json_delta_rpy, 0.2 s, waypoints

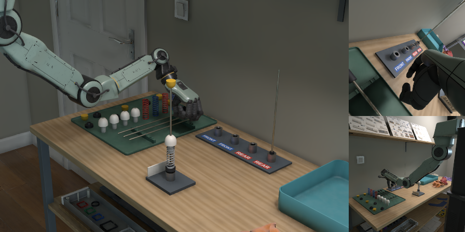R 753 21 69, -6 -8 -99, 44 -89 5, 7, tips 22 37 128, 24 75 130, 8 52 89, -13 48 80. Base. Camera -289 -1628 947, 47 79 -40, 86 -51 1

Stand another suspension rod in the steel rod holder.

{"arm": {"position": {"x": -11.7, "y": 23.4, "z": -7.2}, "rotation": {"roll": 6.2, "pitch": -1.8, "yaw": -5.6}, "thumb": {"thumb_x": 0.4, "thumb_y": -0.8, "thumb_z": 0.1}, "index": {"index_x": 0.0, "index_y": -0.1, "index_z": -0.1}, "middle": {"middle_x": 0.0, "middle_y": -0.1, "middle_z": -0.2}, "ring": {"ring_x": -0.5, "ring_y": 0.0, "ring_z": -0.3}}}
